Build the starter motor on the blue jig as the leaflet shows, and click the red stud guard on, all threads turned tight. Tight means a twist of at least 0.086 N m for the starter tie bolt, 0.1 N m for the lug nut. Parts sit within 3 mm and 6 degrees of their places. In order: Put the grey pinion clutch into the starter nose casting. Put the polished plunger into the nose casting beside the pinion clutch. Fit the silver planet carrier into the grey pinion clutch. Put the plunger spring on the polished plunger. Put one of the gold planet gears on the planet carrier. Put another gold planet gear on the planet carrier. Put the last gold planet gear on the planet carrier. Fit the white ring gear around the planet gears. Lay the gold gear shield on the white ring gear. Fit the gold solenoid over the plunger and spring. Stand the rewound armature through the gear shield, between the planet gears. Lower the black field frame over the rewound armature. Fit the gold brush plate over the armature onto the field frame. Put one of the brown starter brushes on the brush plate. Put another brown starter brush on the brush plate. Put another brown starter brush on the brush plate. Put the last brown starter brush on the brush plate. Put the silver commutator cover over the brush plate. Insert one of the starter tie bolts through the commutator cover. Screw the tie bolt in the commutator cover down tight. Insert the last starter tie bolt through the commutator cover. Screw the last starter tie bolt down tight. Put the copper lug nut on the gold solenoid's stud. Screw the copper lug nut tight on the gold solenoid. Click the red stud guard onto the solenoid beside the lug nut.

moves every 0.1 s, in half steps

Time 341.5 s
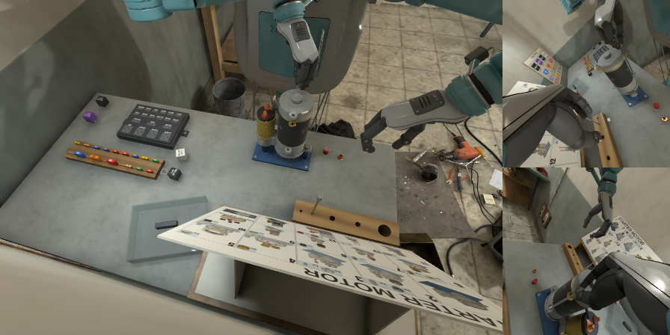C559 R527602375502600494526494404000t514537624i517556625m507545562e445556390 L563599325500600500600500498036t515479624i524428625m506428625e637562371

R501500502500550500500
R500500500500532500500
hold
R500500500500504500500t511533483
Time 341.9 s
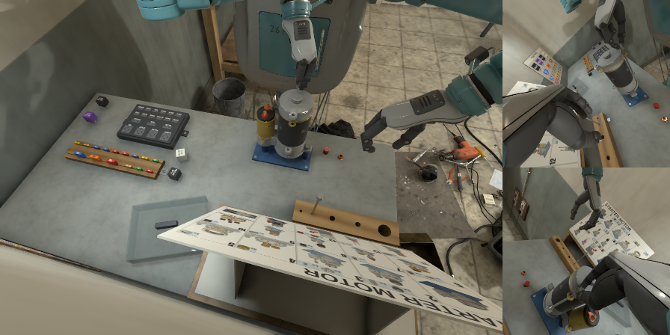C559 R527602375501600494508494401000t514537623i517556625m507545562e453554388 L563599325500600500600500498036t515479624i524428625m506428625e637562371

hold
hold
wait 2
R501500502500522500500e528466502
R501500502501542502500e551438503
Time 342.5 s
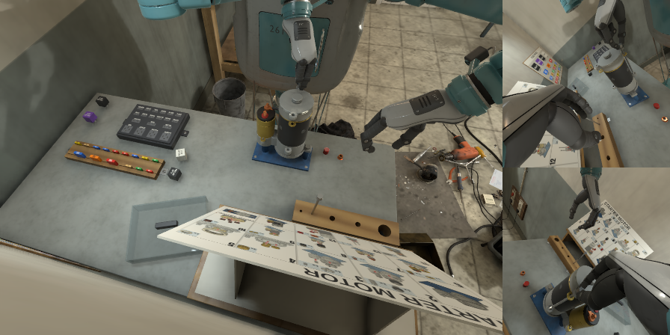C559 R527602375501600494506494400000t514537623i517556625m507545562e454552388 L563599325500600500600500498036t515479624i524428625m506428625e637562371

R503500501501554502500e564430508
R500500500500552500500e559442510
R500500500498534501500t514533483
hold
